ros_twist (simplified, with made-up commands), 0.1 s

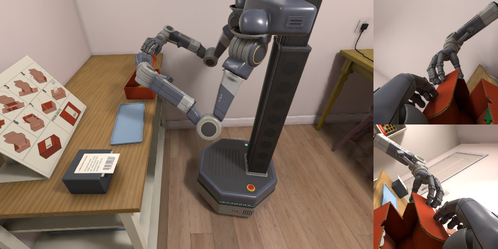R 540 -94 907, 40 64 -66, -12 75 65, 73, tips 16 4 124, 22 91 125, 4 93 125, -13 90 121, -28 91 109. L 527 50 908, 50 -57 -65, 0 76 -66, 69, tips 13 -5 124, 21 -89 125, 4 -90 125, -12 -83 122, -27 -85 109. Base. Camera 177 931 1310, 13 -77 -63, -99 -15 -2

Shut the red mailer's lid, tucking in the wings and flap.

right_twist: {linear: {x: -0.018, y: -0.010, z: -0.034}, angular: {x: -0.01, y: -0.19, z: 0.02}}
right_gripper: {position: 0.058}
right_thumb: {thumb_x: 0.000, thumb_y: 0.000, thumb_z: 0.000}
right_index: {index_x: 0.000, index_y: 0.000, index_z: 0.000}
right_middle: {middle_x: -0.007, middle_y: -0.015, middle_z: 0.011}
right_ring: {ring_x: 0.000, ring_y: 0.000, ring_z: 0.000}
right_little: {little_x: 0.000, little_y: 0.000, little_z: 0.000}
left_twist: {linear: {x: -0.022, y: -0.001, z: -0.034}, angular: {x: 0.05, y: -0.12, z: 0.07}}
left_gripper: {position: 0.066}
left_thumb: {thumb_x: 0.000, thumb_y: 0.000, thumb_z: 0.000}
left_index: {index_x: 0.000, index_y: 0.000, index_z: 0.000}
left_middle: {middle_x: 0.000, middle_y: 0.000, middle_z: 0.000}
left_ring: {ring_x: 0.000, ring_y: 0.000, ring_z: 0.000}
left_little: {little_x: 0.000, little_y: 0.000, little_z: 0.000}
cmd_vel: {linear: {x: 0.000, y: 0.000}, angular: {z: 0.00}}
